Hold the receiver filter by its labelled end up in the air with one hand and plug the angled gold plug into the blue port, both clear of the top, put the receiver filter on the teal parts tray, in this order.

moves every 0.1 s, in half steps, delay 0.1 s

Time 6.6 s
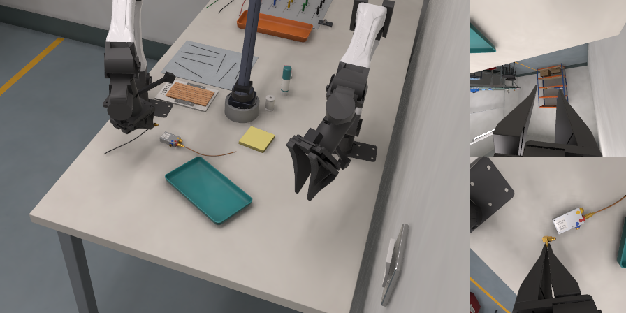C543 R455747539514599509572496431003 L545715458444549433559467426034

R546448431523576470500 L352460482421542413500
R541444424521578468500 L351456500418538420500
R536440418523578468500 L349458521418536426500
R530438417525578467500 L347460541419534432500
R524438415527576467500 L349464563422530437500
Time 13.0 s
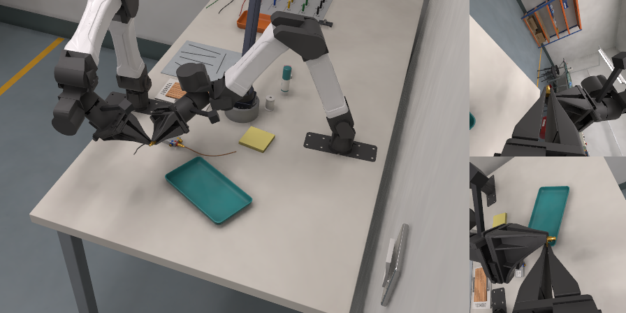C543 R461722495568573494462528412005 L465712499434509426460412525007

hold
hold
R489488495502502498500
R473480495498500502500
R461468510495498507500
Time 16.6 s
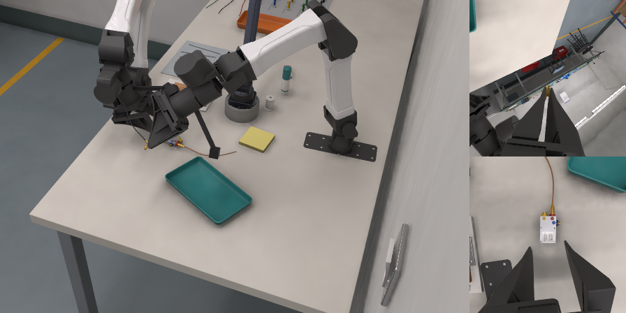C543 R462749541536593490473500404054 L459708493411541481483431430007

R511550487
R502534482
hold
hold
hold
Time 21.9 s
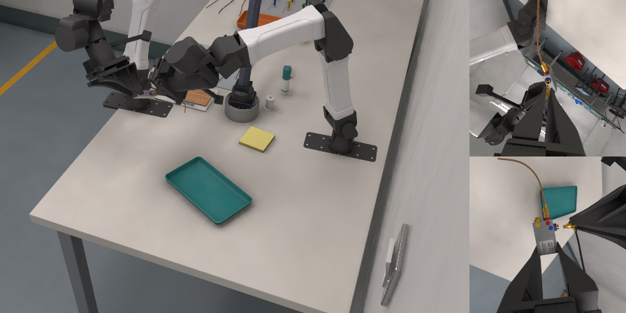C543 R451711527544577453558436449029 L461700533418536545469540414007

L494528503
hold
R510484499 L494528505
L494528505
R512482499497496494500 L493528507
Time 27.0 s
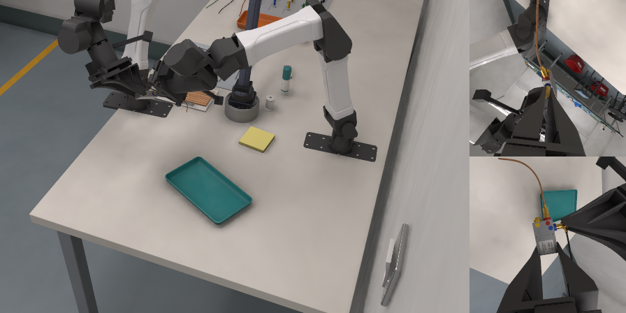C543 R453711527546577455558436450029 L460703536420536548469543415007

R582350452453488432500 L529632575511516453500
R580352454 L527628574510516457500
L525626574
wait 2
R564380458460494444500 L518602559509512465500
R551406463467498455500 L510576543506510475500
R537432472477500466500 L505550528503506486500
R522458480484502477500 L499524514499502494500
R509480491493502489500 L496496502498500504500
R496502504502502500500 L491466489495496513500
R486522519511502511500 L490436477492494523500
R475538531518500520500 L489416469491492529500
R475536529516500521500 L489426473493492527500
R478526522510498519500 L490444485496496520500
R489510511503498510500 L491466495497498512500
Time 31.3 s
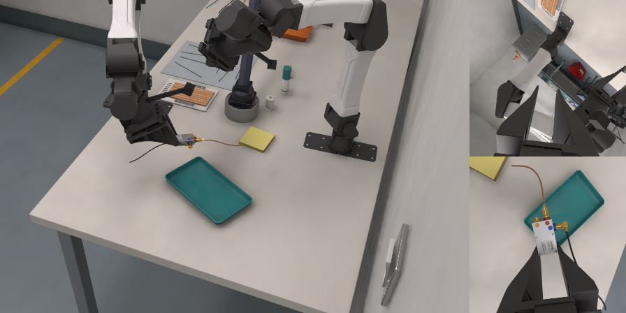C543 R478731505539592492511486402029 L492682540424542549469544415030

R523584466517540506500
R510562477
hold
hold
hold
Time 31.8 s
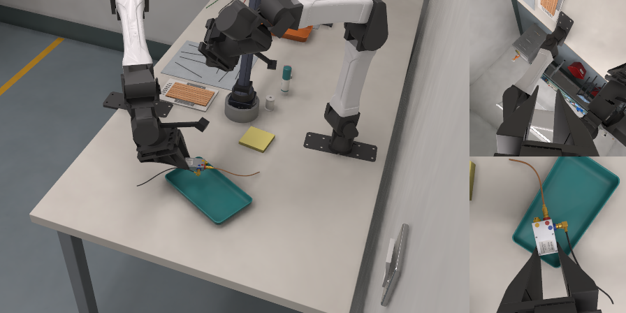C543 R483744501534594496490500401029 L492682540424542549469544415030

hold
R504514498500502502500
hold
hold
hold
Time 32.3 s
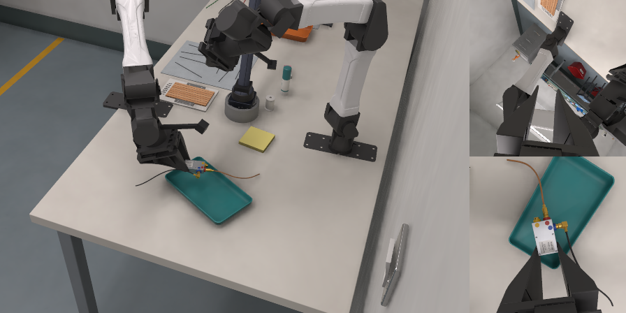C543 R483744500534594494488499401029 L492682540424542549469544415030

R500528498502504500500
R498542498504506498500
R498564496504506496500
R500578496
R504574496
R505558491
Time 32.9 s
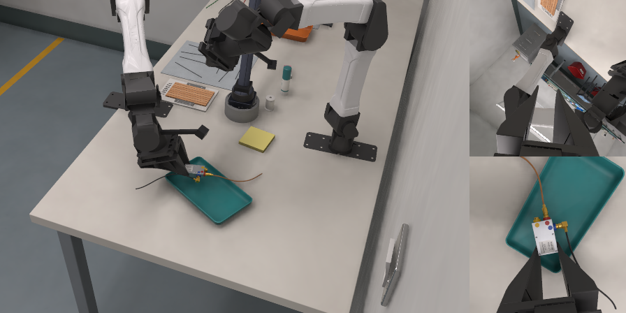C543 R482750500534594496487500401029 L492682540424542549469544415030

R505534489495504492500
R507518487
hold
R500516496
hold
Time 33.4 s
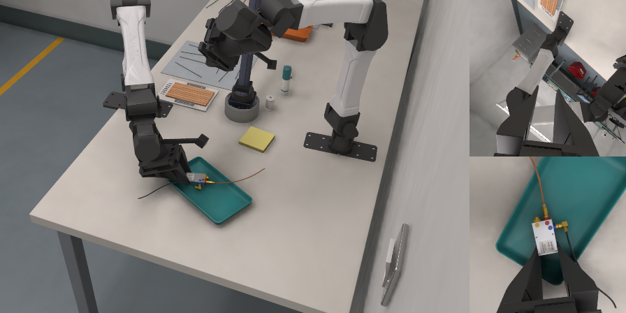C543 R483756500536593494487499401029 L492682540424542549469544415030

hold
R496516498504506500515
hold
hold
R496514500504504500500
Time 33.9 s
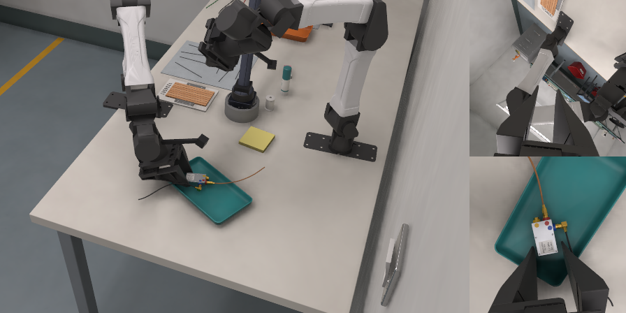C543 R483756499536593494487498401044 L492682540424542549469544415030

hold
R492486499500502498500
R485440493496500496500
R479396494493498495500
R471354495
R475338494
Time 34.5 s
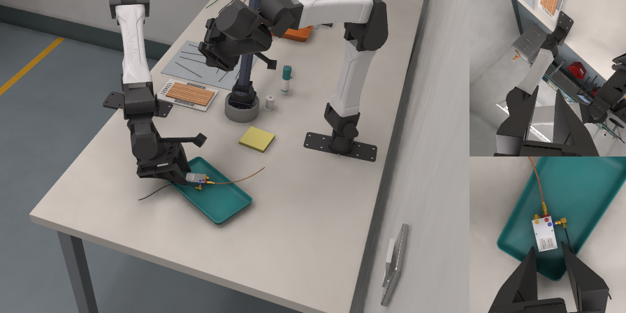C543 R481752499536593494486499401044 L492682540424542549469544415030

R483358508
R488406525
R493452535
hold
hold
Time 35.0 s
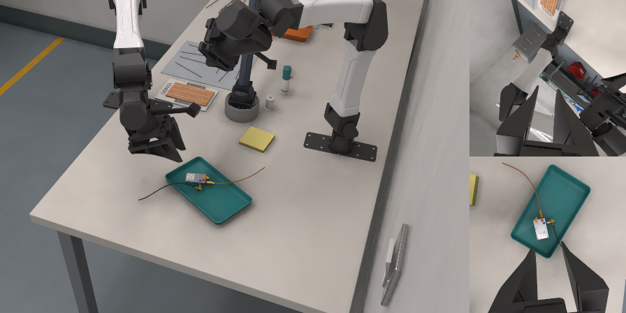C543 R479733498537592490486494401044 L492682540424542549469544415030

hold
hold
hold
hold
hold
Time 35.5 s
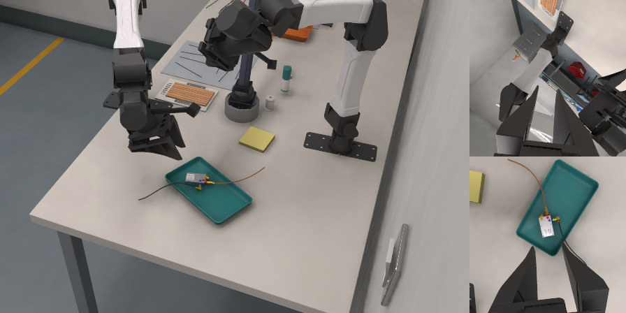C543 R479733500537593493487498401044 L492682540424542549469544415030

hold
hold
hold
hold
hold
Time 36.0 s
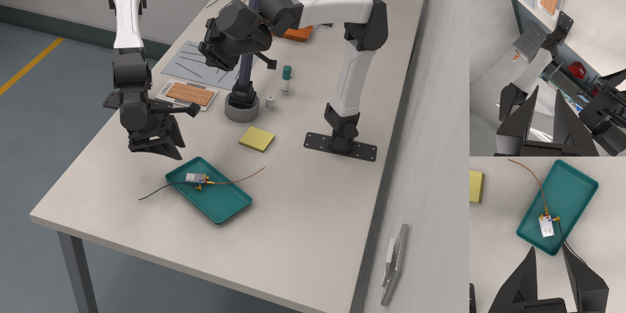C543 R479733500537593493487498401044 L492682540424542549469544415030

done
